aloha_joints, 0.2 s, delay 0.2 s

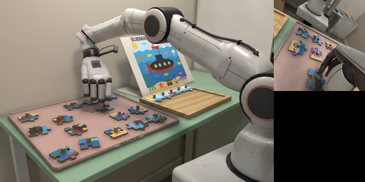R joints -9 60 43 -42 143 147, 651 132 22, 0 1 -100, -97 23 0, 10, tips 24 44 154, 25 89 156, 9 62 105, -14 57 94, -30 56 84. Torso joints 372. Base. Camera -204 538 374, 80 -53 -30, -55 -83 -1
[-0.165, 1.054, 0.755, -0.733, 2.504, 2.560, 0.07, 0.024, 0.044, 0.154, 0.025, 0.089, 0.156, 0.009, 0.062, 0.105, -0.014, 0.057, 0.094, -0.030, 0.056, 0.084, 0.372, 0.000, 0.000, 0.000]

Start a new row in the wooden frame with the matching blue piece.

[-0.165, 1.064, 0.763, -0.708, 2.470, 2.581, 0.07, 0.025, 0.045, 0.155, 0.025, 0.089, 0.157, 0.009, 0.062, 0.105, -0.014, 0.057, 0.094, -0.030, 0.056, 0.084, 0.372, 0.000, 0.000, 0.000]
